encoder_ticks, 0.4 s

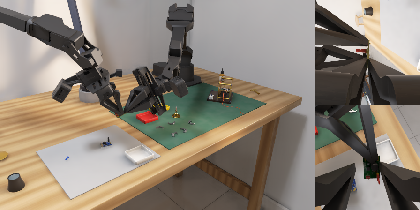R joints 39 14 93 17 50 142, 419 -124 130, 17 42 -89, 93 -37 1, 30. L joints 48 40 74 93 30 -28, 435 -103 127, 16 -93 -33, 17 35 -92, 0. Camera 971 -452 420, -70 59 -40, 64 77 1
2489,2208,3111,2238,2616,3663,30,2597,2507,2886,3107,2389,1728,0

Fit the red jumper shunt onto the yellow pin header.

2481,2208,3116,2238,2616,3660,35,2596,2507,2886,3107,2389,1731,0
